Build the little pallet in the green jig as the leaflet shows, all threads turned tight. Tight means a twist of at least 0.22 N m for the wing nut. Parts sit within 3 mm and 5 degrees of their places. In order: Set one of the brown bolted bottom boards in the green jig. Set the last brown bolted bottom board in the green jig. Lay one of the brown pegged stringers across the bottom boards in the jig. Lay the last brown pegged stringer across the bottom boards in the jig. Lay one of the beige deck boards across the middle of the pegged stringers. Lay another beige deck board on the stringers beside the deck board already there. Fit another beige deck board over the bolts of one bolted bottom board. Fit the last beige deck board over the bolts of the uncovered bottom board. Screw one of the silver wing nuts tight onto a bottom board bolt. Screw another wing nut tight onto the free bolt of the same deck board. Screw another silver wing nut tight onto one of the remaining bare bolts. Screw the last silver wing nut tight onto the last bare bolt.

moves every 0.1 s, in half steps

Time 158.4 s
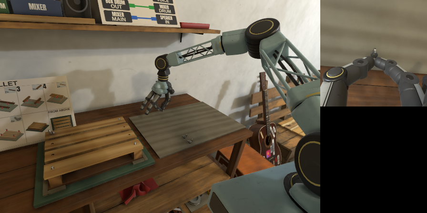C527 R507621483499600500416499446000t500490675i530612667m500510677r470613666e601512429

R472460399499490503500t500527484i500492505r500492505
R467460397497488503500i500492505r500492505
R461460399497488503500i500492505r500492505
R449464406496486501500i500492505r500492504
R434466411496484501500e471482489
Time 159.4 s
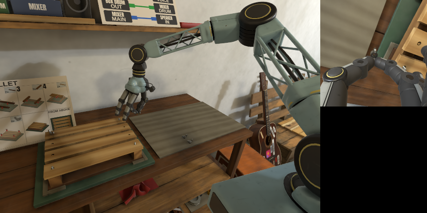C527 R474604442496600495434494425000t500490675i530598675m500510677r470596676e587500422

R395484457497480503500e419528500
R398486460497482503500e418528498
R406488464497484503500e424528496
R428498473499488503500e441524496
R460516483499492503500
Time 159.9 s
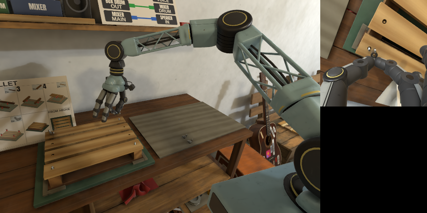C527 R451602433495600492445490417000t500490675i530596676m500510677r470595676e567507421

R485520495
hold
hold
hold
hold
R506504506501500502500
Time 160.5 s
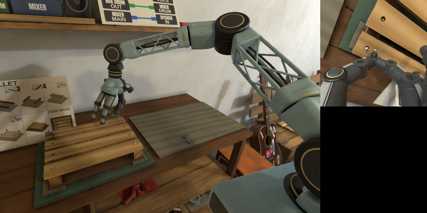C527 R450605433494599491445490417000t500490675i530596676m500510677r470595676e566509422

R513510512499500504500
R516512515499500504500
R513512512499500504500
R504508505499500503500
R501506502
